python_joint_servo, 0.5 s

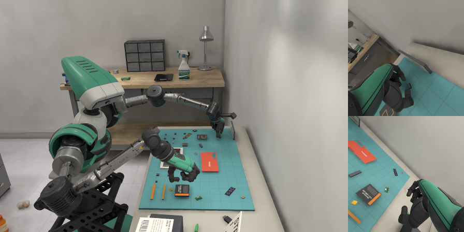R joints 96 80 -54 107 86 -79 16, 541 -359 139, 0 0 -100, 98 18 0, 16, tips 17 25 106, 17 69 107, 6 43 74, -10 40 66, -22 39 60. L joints 120 11 -119 45 83 -89 101, 720 210 23, -1 0 -100, -34 -94 0, 13, tips 18 -27 106, 18 -67 108, 7 -44 74, -10 -40 66, -21 -39 60. Torso joints 136. Base. Camera 583 -1165 752, -8 91 -40, 100 6 -4
right.servo_j([1.669, 1.391, -0.951, 1.860, 1.497, -1.386, 0.274])
right.gripper.move(0.016)
right.move_thumb(0.017, 0.025, 0.106)
right.move_index(0.017, 0.069, 0.107)
right.move_middle(0.006, 0.043, 0.074)
right.move_ring(-0.010, 0.040, 0.066)
right.move_little(-0.022, 0.039, 0.060)
left.servo_j([2.100, 0.189, -2.083, 0.789, 1.444, -1.562, 1.765])
left.gripper.move(0.013)
left.move_thumb(0.018, -0.027, 0.106)
left.move_index(0.018, -0.067, 0.108)
left.move_middle(0.007, -0.044, 0.074)
left.move_ring(-0.010, -0.040, 0.066)
left.move_little(-0.021, -0.039, 0.060)
torso.move(0.136)
base.move(0.000, 0.000, 0.000)

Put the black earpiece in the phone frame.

right.move_middle(0.006, 0.044, 0.075)
right.move_ring(-0.009, 0.040, 0.066)
right.move_little(-0.021, 0.039, 0.060)
left.servo_j([2.094, 0.212, -2.086, 0.831, 1.429, -1.538, 1.792])
left.gripper.move(0.014)
left.move_middle(0.007, -0.044, 0.073)
left.move_ring(-0.010, -0.040, 0.065)
left.move_little(-0.021, -0.039, 0.059)
